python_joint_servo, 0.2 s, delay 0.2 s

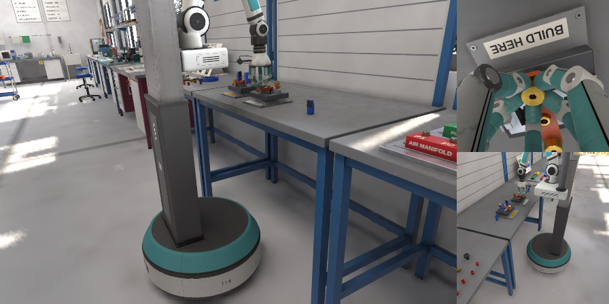R joints 1 17 143 0 20 -22, 374 -3 913, 0 0 -100, 93 37 0, 18, tips 0 -17 145, 16 -6 146, 10 14 146, -9 14 146, -17 -5 146. Torso joints 741. Base. Camera -394 -1323 1150, 37 86 -35, 91 -42 -6
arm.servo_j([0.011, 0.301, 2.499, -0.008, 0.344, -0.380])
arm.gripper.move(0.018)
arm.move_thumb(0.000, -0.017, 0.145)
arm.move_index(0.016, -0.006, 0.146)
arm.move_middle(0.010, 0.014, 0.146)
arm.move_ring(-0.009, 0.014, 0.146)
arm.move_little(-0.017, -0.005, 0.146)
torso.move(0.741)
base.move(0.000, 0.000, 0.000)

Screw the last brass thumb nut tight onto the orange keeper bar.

arm.servo_j([0.014, 0.298, 2.502, -0.001, 0.343, 0.481])
arm.gripper.move(0.003)
arm.move_thumb(0.000, -0.001, 0.135)
arm.move_index(-0.007, 0.003, 0.129)
arm.move_middle(-0.005, -0.006, 0.129)
arm.move_ring(0.005, -0.009, 0.129)
arm.move_little(0.008, 0.002, 0.129)
